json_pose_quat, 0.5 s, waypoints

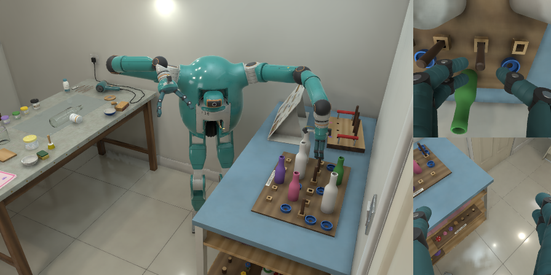R 532 -200 348, 72 27 -65, 35 -94 0, 126, tips 0 -75 146, 12 74 147, -12 74 147. L 602 461 125, 6 11 -99, -87 50 0, 34, tips 0 26 146, 12 -25 147, -12 -25 146. Base. Camera 1930 -146 1037, -86 5 -51, 7 100 -1
{"right": {"position": [0.532, -0.200, 0.348], "rotation": [0.074, -0.892, -0.163, -0.415], "gripper": 0.126, "thumb": [0.000, -0.075, 0.146], "index": [0.012, 0.074, 0.147], "middle": [-0.012, 0.074, 0.147]}, "left": {"position": [0.602, 0.461, 0.125], "rotation": [0.055, -0.499, 0.864, 0.031], "gripper": 0.034, "thumb": [0.000, 0.026, 0.146], "index": [0.012, -0.025, 0.147], "middle": [-0.012, -0.025, 0.146]}, "base": [0.000, 0.000, 0.000]}

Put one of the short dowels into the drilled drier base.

{"right": {"position": [0.532, -0.201, 0.348]}, "left": {"position": [0.602, 0.461, 0.100], "rotation": [0.055, -0.499, 0.864, 0.030], "thumb": [0.000, 0.027, 0.146]}}
